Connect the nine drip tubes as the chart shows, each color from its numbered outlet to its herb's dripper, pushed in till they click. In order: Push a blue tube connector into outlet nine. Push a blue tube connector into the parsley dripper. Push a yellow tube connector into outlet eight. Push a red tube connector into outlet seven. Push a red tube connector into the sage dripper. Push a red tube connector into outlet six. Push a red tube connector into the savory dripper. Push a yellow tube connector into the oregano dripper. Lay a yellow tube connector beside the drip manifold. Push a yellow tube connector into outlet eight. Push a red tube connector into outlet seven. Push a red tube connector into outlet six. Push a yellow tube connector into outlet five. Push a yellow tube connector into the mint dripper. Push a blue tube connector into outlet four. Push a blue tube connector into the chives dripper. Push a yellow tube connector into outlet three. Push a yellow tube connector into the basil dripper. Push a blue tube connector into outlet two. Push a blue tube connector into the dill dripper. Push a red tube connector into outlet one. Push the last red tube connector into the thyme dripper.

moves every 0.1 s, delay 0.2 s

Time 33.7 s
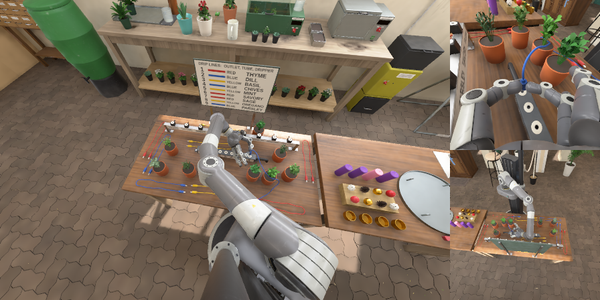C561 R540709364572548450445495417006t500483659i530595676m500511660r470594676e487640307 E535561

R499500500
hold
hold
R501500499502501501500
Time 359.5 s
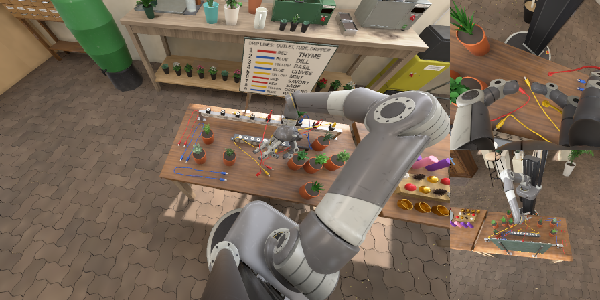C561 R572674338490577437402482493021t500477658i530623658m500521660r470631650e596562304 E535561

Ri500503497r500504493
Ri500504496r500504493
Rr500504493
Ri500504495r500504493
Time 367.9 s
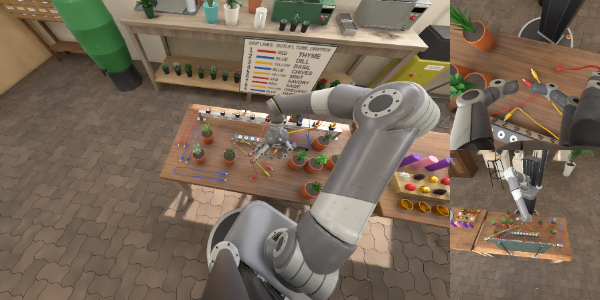C561 R568680340515585449401515495021t500477658i530626656m500521660r470631650e587558306 E535561

R500503503509498484500i500501499r500504493
R504500503509499485500i500499501r500504493
R509497504508499486500r500504493
R513494505507500488500r500504493
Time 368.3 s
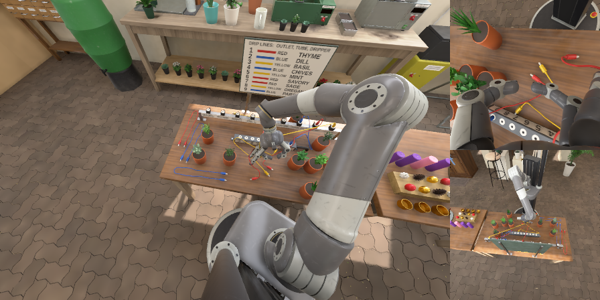C561 R569682342535585460408539502021t500477658i530627655m500521660r470631651e577554307 E535561

R517493507507501489500r500504493
R520492508507502489500r500504493
R521493509506502490500r500504493
R520494509505503491500r500504493
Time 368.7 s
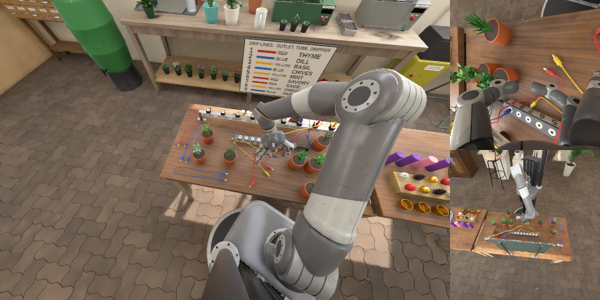C560 R575680344546582467415551508021t500477658i530625657m500521660r470631651e573552307 E535561

R518491507505504492500r500503495
R514487506505503493500r500496503
R509481503504503494500r500495505
R505477500503503495500r500496504
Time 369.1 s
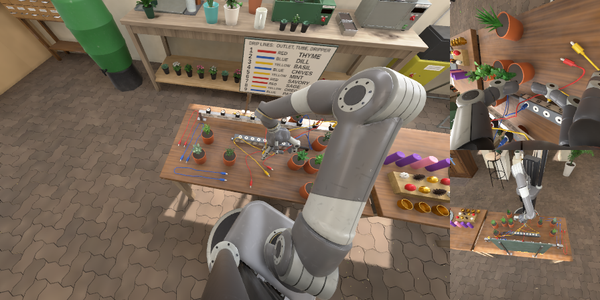C561 R584676348555578470422561517021t500477658i530625657m500521660r470630651e571550306 E535561

R503474499502503496500
R502473498502503496500r500503497
R502475498501502496500r500503497e497490489
R501479498501502497500
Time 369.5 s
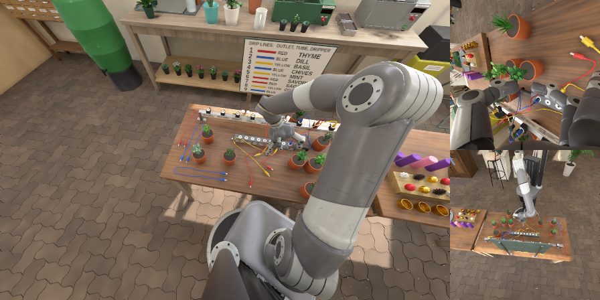C560 R586666348559576471428565523021t500477658i530625657m500521660r470623659e568545302 E535561

R501486499501502498500
R500491499
R500496499
hold
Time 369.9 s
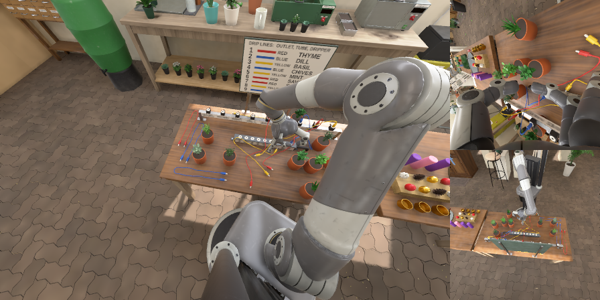C560 R586657347561574471431567527021t500477658i530625657m500521660r470623659e567541297 E535561

hold
hold
hold
hold
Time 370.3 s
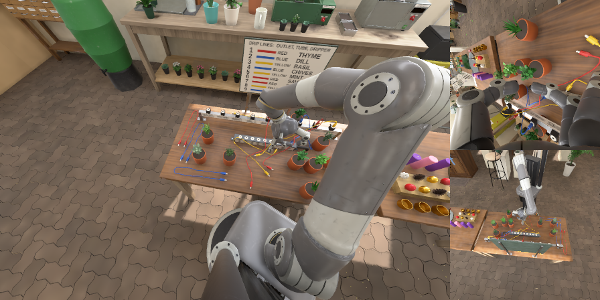C560 R586657347561574471431567527021t500477658i530625657m500521660r470623659e567540297 E535561

hold
hold
hold
hold
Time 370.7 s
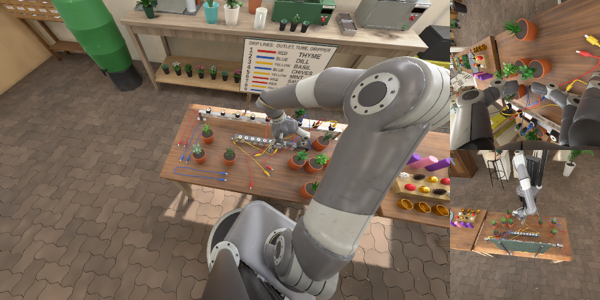C560 R586657347561574471431567527021t500477658i530625657m500521660r470623659e567540297 E535561

hold
hold
hold
hold
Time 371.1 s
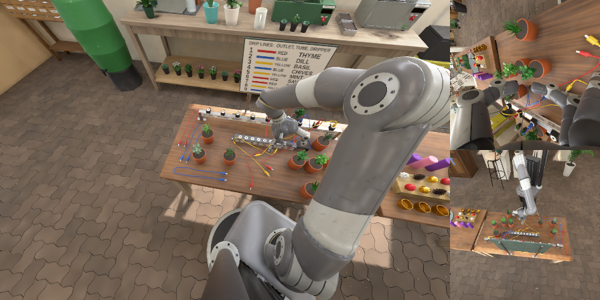C560 R586657347561574471431567527021t500477658i530625657m500521660r470623659e567540297 E535561

hold
hold
hold
hold
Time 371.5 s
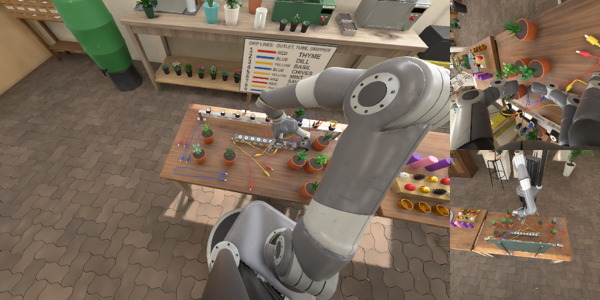C560 R586657347561574471431567527021t500477658i530625657m500521660r470623659e567540297 E535561

hold
hold
hold
hold
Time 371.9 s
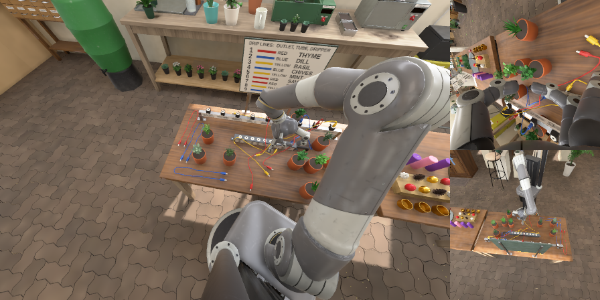C560 R586657347561574471431567527021t500477658i530625657m500521660r470623659e567540297 E535561

hold
hold
hold
hold
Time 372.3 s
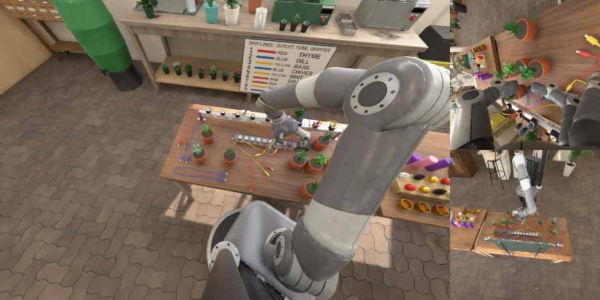C560 R586657347561574471431567527021t500477658i530625657m500521660r470623659e567540297 E535561

R496504506503500501500t500499499m500501500
R491510514507499503500
R485516521512497506500t500499500
R480520525515497508500t500499500
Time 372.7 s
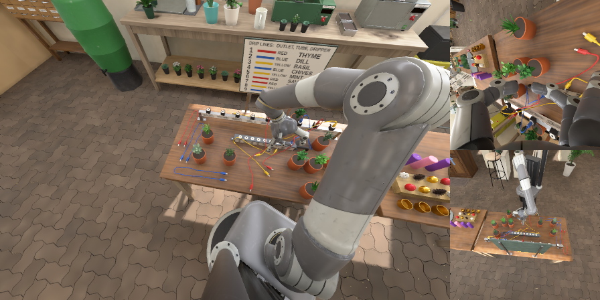C560 R584659350560576475430565530022t500476658i530625657m500522660r470623659e567541297 E535561

R476520526516498510500
R474519526516499511500
R471516524516500512500
R469513523516500513500
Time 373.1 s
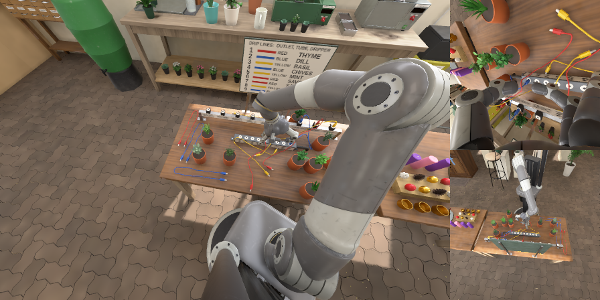C561 R574668362549587494422547541023t500476658i530625657m500522660r470623659e569542298 E535561

R467510522515501514500e510501497
R466509520513501514500e511502498
R465507519513502515500
R463505518513502516500
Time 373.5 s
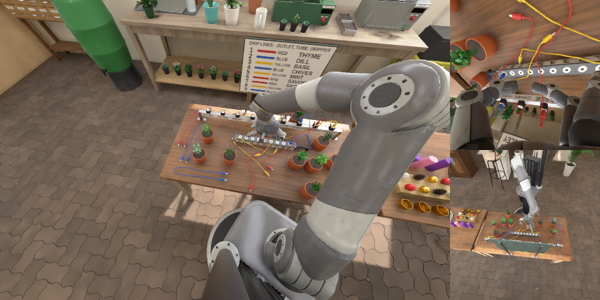C560 R562673371534593511416525549024t500475658i530625657m500522660r470623659e571542298 E535561

R463503516512502516500
R463501515510502516500
R462498514509503517500
R461496512509503518500
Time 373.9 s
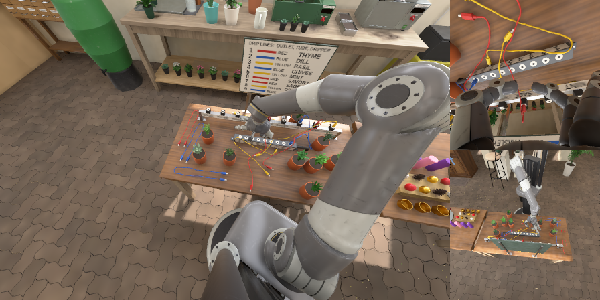C560 R545675379514595527416497554024t500475658i530625657m500522660r470623659e574543297 E535561

R461494510509502518500e509502498
R462492509508502518500
R462490508506503519500
R462489506506503519500
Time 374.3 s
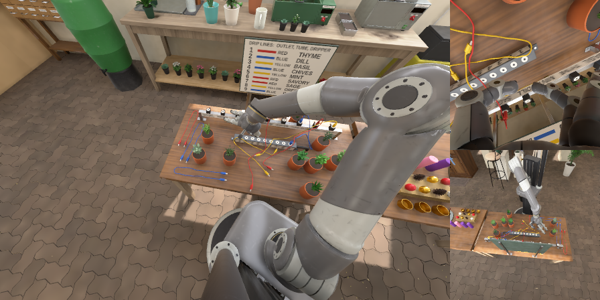C560 R528673384492592539423470556024t500475658i530625657m500522660r470623659e576544297 E535561

R462487504505502519500
R463484503504502519500
R470483504503504518500
R475483504502506518500
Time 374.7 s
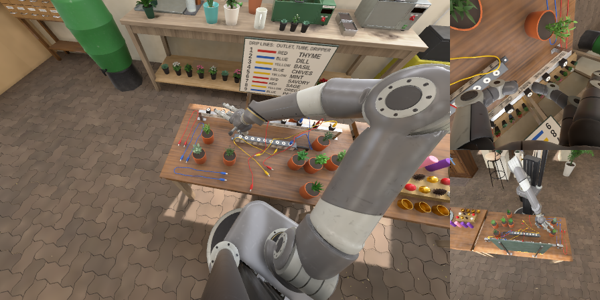C560 R511667387469583546437446556024t500475658i530625657m500522660r470623659e577544297 E535561

R480483505500508517500
R484483506499509516500e487492496
R487483506499510516500e486493496
R485483505499510517500e490495497
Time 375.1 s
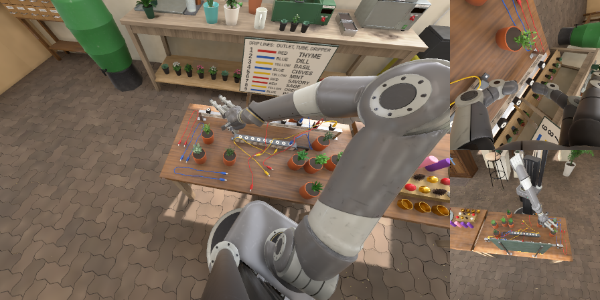C561 R499659390454571552463431562024t500475658i530625657m500522660r470623659e570540295 E535561

R485483506499509516500e492497498
R487483507499509516500
R492483508499511515500
R500482510499512514500
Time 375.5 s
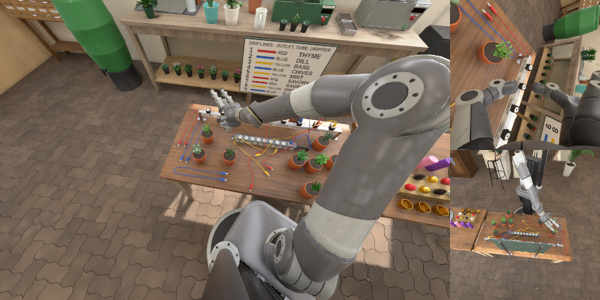C560 R493652392446562557487427567024t500475658i530625657m500522660r470623659e567538294 E535561

R503482511499512514500
R504482512499512515500
R503482511500512514500
R503482511500512514500
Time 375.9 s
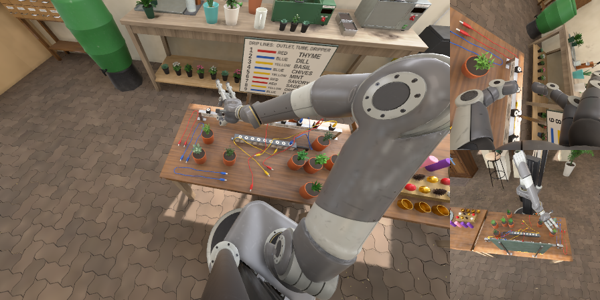C560 R493644397445551566516428568024t500475658i530625657m500522660r470623659e566537293 E535561

R504484512499513514500
R508486513499513513500
R513489514499513512500
R519493515499514512500
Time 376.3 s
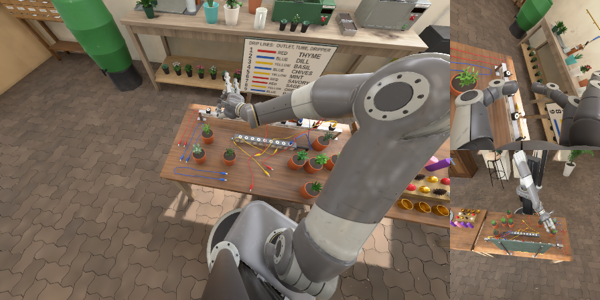C561 R495636402449541576543436564024t500475658i530625657m500522660r470623659e566536292 E535561

R521495516498515512500
R520495516498515511500
R520494515498515511500
R521495514498515511500
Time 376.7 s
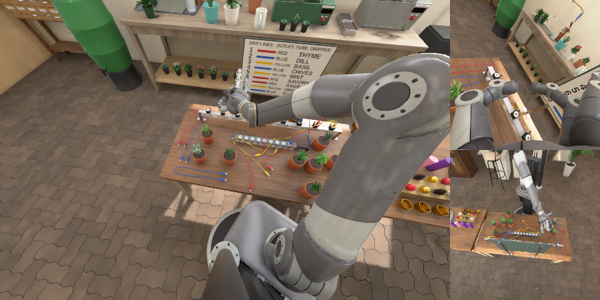C561 R503633409459535584567448553024t500475658i530625657m500522660r470623659e566537292 E535561

R523498512498515511500
R524502509497515510500
R526505507496515509500
R528506505495516509500
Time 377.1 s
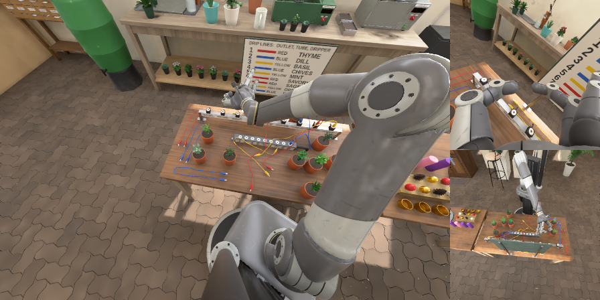C561 R513632415474533591585463538024t500475658i530625657m500522660r470623659e565537293 E535561

R529507505495516509500
R528507505495516509500
R528508504495516509500
R527509502495515508500
